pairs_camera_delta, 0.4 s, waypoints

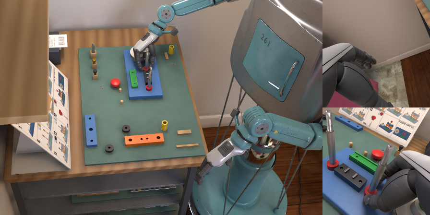R -62 -160 1817, 7 89 44, -94 21 -28, 9, tips 16 29 125, 16 62 126, 7 44 67. L 161 195 1413, -8 65 76, 83 -37 41, 96, tips 15 12 123, 21 -106 124, 4 -106 125. Base. Camera 2105, 8 -65 -76

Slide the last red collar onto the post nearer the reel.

R: position x=+0 y=+0 z=+0 rotation rx=+0.1 ry=+0.0 rz=+0.0 grip=-1 thumb thumb_x=+0 thumb_y=-1 thumb_z=+0 index index_x=+0 index_y=+1 index_z=+0 middle middle_x=+0 middle_y=+0 middle_z=-1 | L: position x=+0 y=+0 z=+0 | base forward=+0 left=+0 turn_left=+0.0
